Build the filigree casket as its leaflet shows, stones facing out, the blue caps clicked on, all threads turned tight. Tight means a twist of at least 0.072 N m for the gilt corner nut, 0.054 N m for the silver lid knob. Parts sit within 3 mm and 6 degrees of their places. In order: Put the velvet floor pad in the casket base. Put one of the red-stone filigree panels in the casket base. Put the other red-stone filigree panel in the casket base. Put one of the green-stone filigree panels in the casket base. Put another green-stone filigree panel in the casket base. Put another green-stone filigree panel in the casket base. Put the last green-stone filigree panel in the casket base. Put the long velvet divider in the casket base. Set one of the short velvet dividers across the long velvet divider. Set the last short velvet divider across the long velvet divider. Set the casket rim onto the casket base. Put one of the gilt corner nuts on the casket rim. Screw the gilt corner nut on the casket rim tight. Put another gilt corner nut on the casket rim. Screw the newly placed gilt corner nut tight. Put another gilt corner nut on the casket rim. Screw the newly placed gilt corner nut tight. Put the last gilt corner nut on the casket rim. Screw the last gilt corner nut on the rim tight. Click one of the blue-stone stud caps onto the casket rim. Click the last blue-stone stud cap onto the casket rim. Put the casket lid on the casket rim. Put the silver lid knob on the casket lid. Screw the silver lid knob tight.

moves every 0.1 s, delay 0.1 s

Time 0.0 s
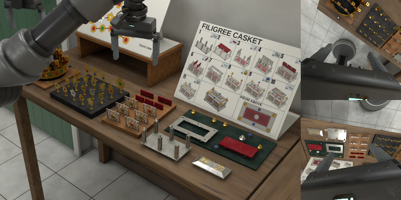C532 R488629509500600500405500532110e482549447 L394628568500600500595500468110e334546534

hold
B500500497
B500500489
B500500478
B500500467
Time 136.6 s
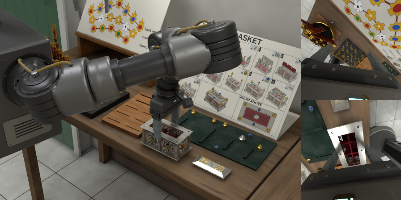C532 R511682496500600500439500421079e534589446 L442629618500600500598500480110e381545599

R499504500
R500503500500502500500
R500503500
R500503500
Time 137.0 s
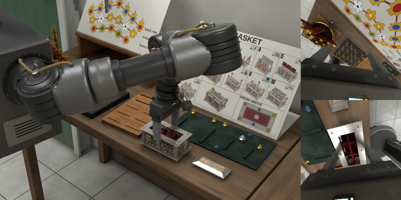C532 R511684496500600500437500422079e534590446 L442629618500600500598500480110e381545599

R500502500
hold
R500500500
hold
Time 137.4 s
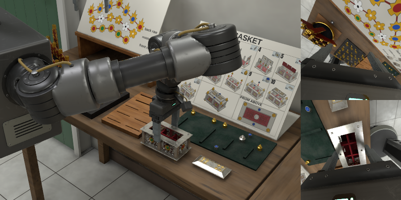C532 R511684496500600500437500422079e534590446 L442629618500600500598500480110e381545599

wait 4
R500500500500500500511
hold
hold
hold
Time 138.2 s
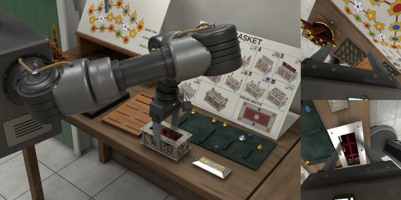C532 R511685496500600500437500422090e534590446 L442629618500600500598500480110e381545599

hold
hold
R499496500
R500491500500500500460
R501485501500499500460
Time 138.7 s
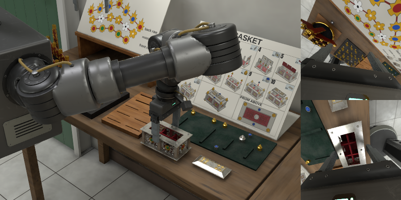C532 R511683496500600500437500422090e534589446 L442629618500600500598500480110e381545599

R502482502500498500460
R506486504500495500460
R512492507500491500460
R518497512500485500470
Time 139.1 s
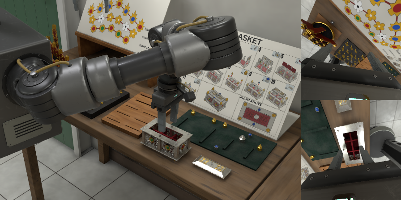C532 R515677499500600500446500416042e533585445 L442629618500600500598500480110e381545599

R523500516500480500500
R529500520500474500500
R535500524500470500500e496497517
R540500529501465500500e494496523
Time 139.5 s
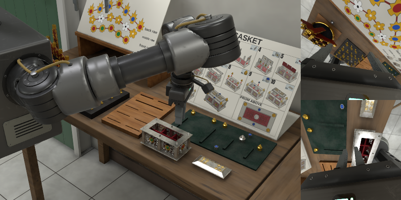C532 R526677507499600499477499403022e532585450 L442629618500600500598500480110e381545599

R543500530501463499500e493497527
R542500529501464499500e492499530
R538501526501468499500
R531507521500473499500
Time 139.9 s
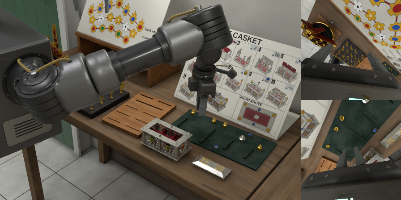C532 R545677520499600500532500405022e529585463 L442629618500600500598500480110e381545599

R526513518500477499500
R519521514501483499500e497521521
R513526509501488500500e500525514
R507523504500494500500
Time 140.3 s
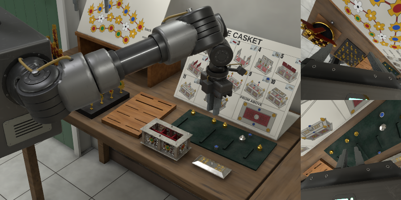C532 R552687525499600500553501415022e527593472 L442629618500600500598500480110e381545599

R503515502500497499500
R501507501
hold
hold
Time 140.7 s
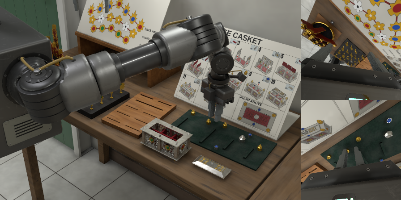C532 R553689525500600500554500416022e527595474 L442629618500600500598500480110e381545599

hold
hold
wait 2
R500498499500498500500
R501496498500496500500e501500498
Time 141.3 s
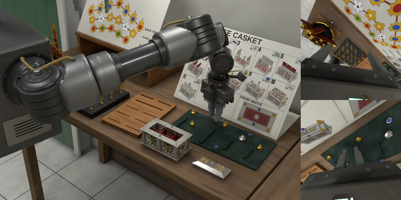C532 R553689525500600500555500417022e527595473 L442629618500600500598500480110e381545599

R503495497500492500500e502502496
R505495496500488500500
R507496494500483500500
R508498492500479500500e503501494
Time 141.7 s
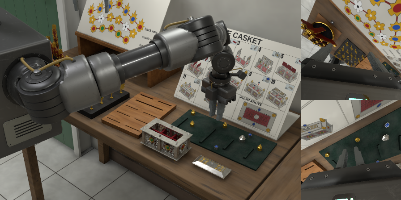C532 R554687524500600500566500425022e527595472 L442629618500600500598500480110e381545599

R509500491500476500500
R510500491500476500500
R509500492500478500500e502501496
R506500493500481500500e503503494
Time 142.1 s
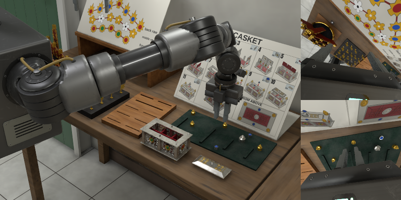C532 R559687520500600500589500455022e529595470 L442629618500600500598500480110e381545599

R505503495500486500500
R504505497500490500500
R502505498
R500504499500498500500
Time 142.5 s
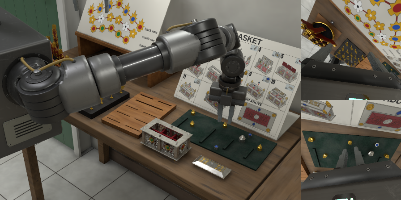C532 R560689518500600500595500470022e529596469 L442629618500600500598500480110e381545599

hold
hold
hold
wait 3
R498498500500498500500
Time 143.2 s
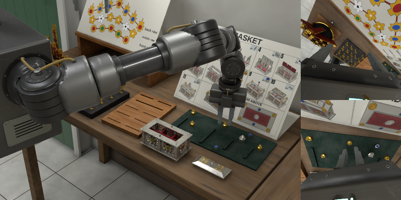C532 R560689518500600500595500470022e529597469 L442629618500600500598500480110e381545599

R495496501500495500500
R489494503500490500500
R483494504500484500500
R477496505500478500500
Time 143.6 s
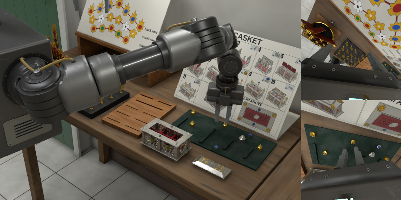C532 R556687519500600500599500484022e529594468 L442629618500600500598500480110e381545599

R474498506500474500500
R470500507500471500500
R468500507500470500500
R470500507500472501500
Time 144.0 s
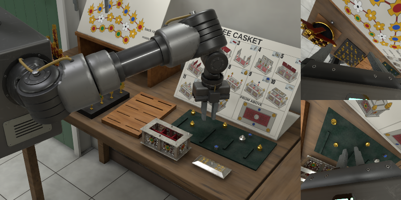C532 R544687522500600500597500526022e528589468 L442629618500600500598500480110e381545599

R475500505500477501500
R482502504500482500500e499500502
R487504503500487500500e501506501
R493506501e503510499
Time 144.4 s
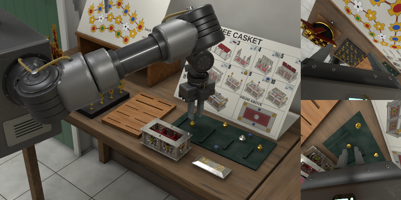C532 R535688524500600500585500552022e527589470 L442629618500600500598500480110e381545599

R497505500500498501500e503508498
R499503500500499500500e502505498
Re500501500
R500500500500500500500
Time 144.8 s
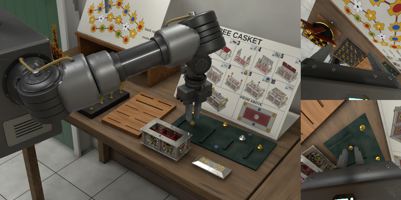C532 R534689524500600500584500554022e528591469 L442629618500600500598500480110e381545599

hold
hold
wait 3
R500503500
R500507500
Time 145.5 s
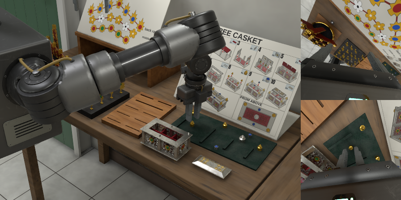C532 R534690524500600500584500554022e528592469 L442629618500600500598500480110e381545599

R500511500
R500512499
R500510499
R500508500
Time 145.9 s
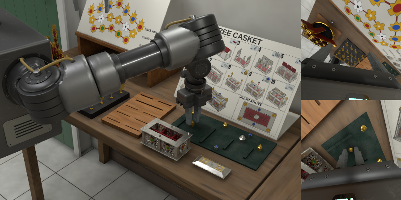C532 R534694524500600500584500554022e528595470 L442629618500600500598500480110e381545599

R500505500
hold
R500500500
R500500500500500500478
hold
